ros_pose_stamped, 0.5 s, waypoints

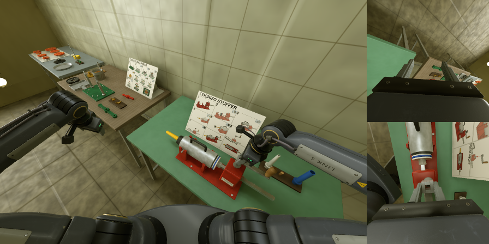R 316 -263 212, 12 15 -98, 77 -63 0, 29. L 436 394 292, 33 29 -90, 12 93 35, 72. Base. Head -2 46. Camera 52 -2 732, 69 -2 -72, -3 -100 0
right_pose: {position: {x: 0.3162, y: -0.2632, z: 0.2124}, orientation: {x: -0.900, y: -0.426, z: -0.087, w: 0.042}}
right_gripper: {position: 0.0293}
left_pose: {position: {x: 0.4363, y: 0.3936, z: 0.2919}, orientation: {x: 0.087, y: 0.970, z: 0.165, w: 0.154}}
left_gripper: {position: 0.0722}
base: {forward: 0.0000, left: 0.0000, turn_left: 0.000}
head: {pan: -0.031, tilt: 0.802}

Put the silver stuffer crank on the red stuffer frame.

right_pose: {position: {x: 0.3164, y: -0.2640, z: 0.1908}, orientation: {x: -0.898, y: -0.430, z: -0.086, w: 0.042}}
right_gripper: {position: 0.0000}
base: {forward: 0.0000, left: -0.0001, turn_left: 0.000}
